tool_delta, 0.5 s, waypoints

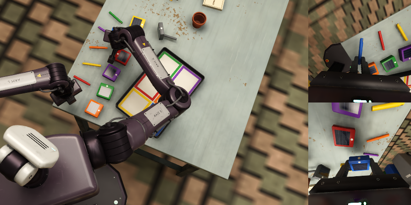R -8 1483 696, -2 89 45, -98 -11 17, 59. L -193 1491 426, 3 100 7, 81 -6 58, 9. Camera 1561, 10 96 27, 100 -10 0

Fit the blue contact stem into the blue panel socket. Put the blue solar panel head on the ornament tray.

R558557431448504466488 L526485471481507561491
